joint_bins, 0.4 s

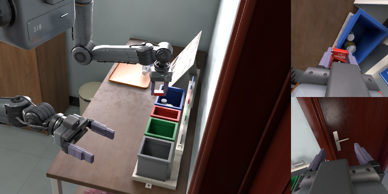R joints -33 19 -12 134 21 -12 6, 438 -246 1168, 100 0 -4, 0 -100 0, 94. L joints -7 0 14 113 6 -106 101, 369 349 964, -1 1 -100, 86 51 0, 48. Torso joints 602. Base. Camera 775 -765 1797, -31 74 -59, 89 44 9

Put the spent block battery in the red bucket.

128 128 128 128 128 128 128 255 157 129 97 94 115 134 120 104 128 128 128 128
